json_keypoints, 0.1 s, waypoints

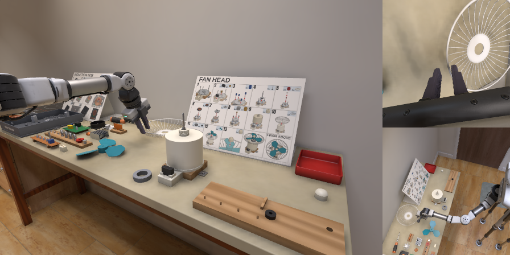R 905 302 860, 37 1 -93, 93 1 37, 21. Base. Camera 314 -320 1140, 79 52 -32, 54 -84 -3
{"arm": {"points": [859.8, 301.7, 971.3, 885.5, 302.4, 852.3, 923.6, 302.6, 867.7]}, "base": [0.0, 0.0, 0.000]}

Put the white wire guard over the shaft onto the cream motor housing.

{"arm": {"points": [863.7, 301.4, 966.3, 889.9, 302.6, 847.4, 927.9, 302.7, 862.9]}, "base": [-0.4, 0.4, -0.001]}
